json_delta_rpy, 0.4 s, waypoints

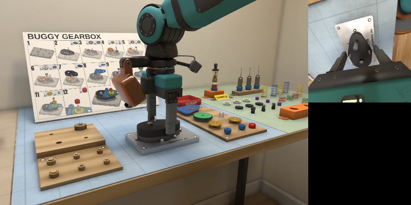R 482 -9 848, 0 0 -100, -94 35 0, 79. Camera 132 411 1044, 64 -73 -26, -75 -66 0

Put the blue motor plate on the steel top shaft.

{"arm": {"position": {"x": -0.4, "y": -0.3, "z": 27.6}, "rotation": {"roll": 0.1, "pitch": -0.1, "yaw": -0.1}, "grip": 0.76}}
